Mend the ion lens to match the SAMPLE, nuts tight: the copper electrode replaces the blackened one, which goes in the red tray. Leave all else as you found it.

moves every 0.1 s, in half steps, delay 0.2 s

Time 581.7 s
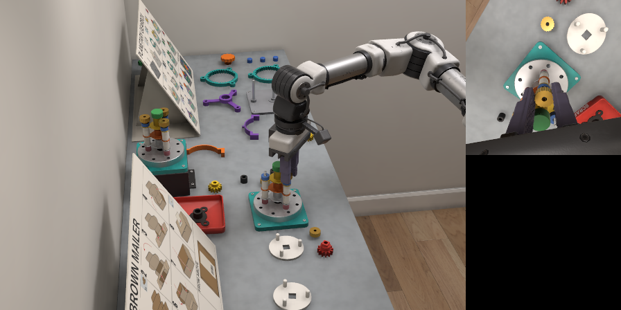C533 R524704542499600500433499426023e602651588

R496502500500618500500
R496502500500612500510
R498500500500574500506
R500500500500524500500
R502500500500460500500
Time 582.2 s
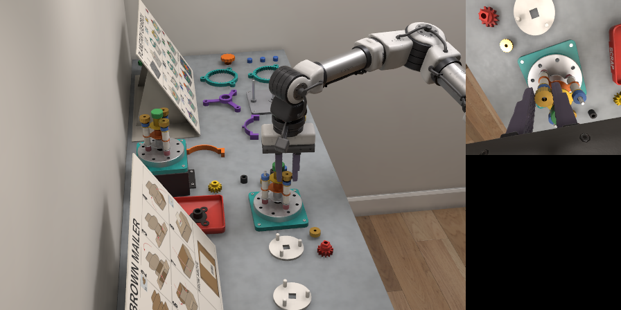C533 R523704541499600500401499516023e602646587

R504500500500412500500
R504500502500386500500
R504500502500380500500
R504500502500380500500
R504500502500380500500
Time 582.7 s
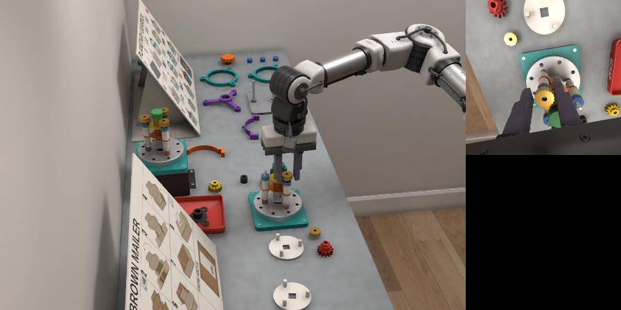C533 R524704541499600500407499463029e602650588

R502500504500380500500
R502502504500388498485
R500500504500426500500
R500500500500478500500
R500500498500542500500
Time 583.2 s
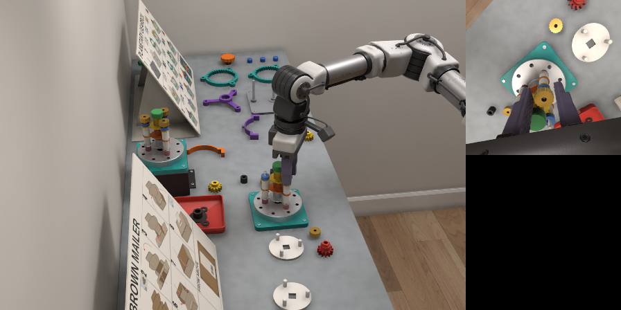C533 R525705542499600500481500402029e602655589

R500500496500590500500
R498500496500614500500
R498500496500618500500
R498500496500620500500
R496500498500620500500
